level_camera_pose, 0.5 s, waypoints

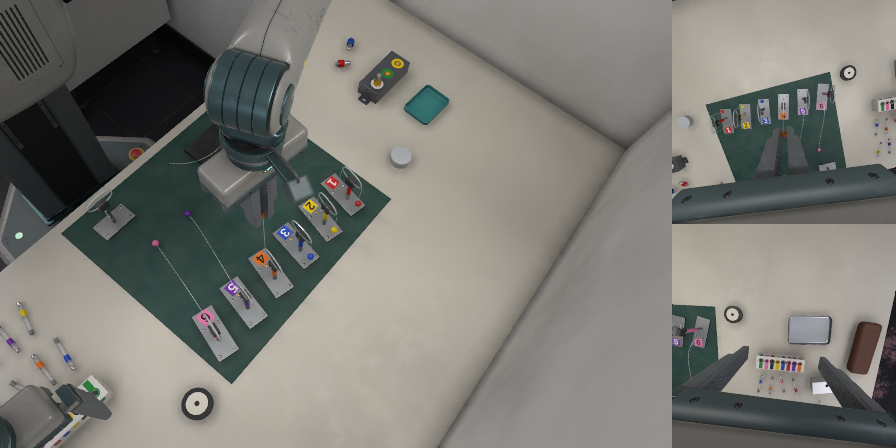R -285 720 9, 0 100 0, -69 0 -72, 128. L -48 654 318, -1 100 0, -70 -1 -72, 11. Camera 869, 8 90 42, 100 -9 0
R429680252500600500431500428128 L488663330499600500430499428011

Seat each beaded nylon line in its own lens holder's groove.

L490663327499600500430499428010
